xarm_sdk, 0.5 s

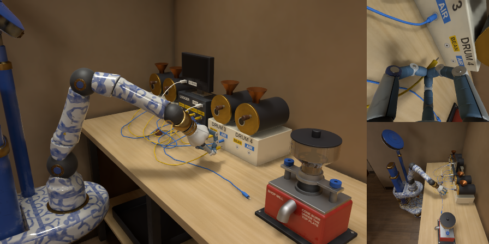R 579 -269 62, 71 -7 -70, 32 -86 41, 1, tips 0 -10 133, 5 3 130, -8 6 133. Base. Camera -171 -1165 599, 52 78 -34, 83 -56 -1
arm.set_servo_cartesian([578.8, -269.1, 62.0, 150.1, -35.7, 38.8])
arm.set_gripper_position(6)
arm.move_thumb(0.0, -9.9, 132.9)
arm.move_index(5.1, 2.6, 130.5)
arm.move_middle(-7.9, 5.9, 133.2)
base.move(0.0, 0.0, 0.0)

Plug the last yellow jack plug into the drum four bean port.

arm.set_servo_cartesian([625.9, -277.2, 46.8, 149.7, -35.8, 39.2])
arm.set_gripper_position(0)
arm.move_thumb(0.0, -3.9, 129.0)
arm.move_index(0.0, 0.6, 127.5)
arm.move_middle(0.2, -0.2, 127.3)
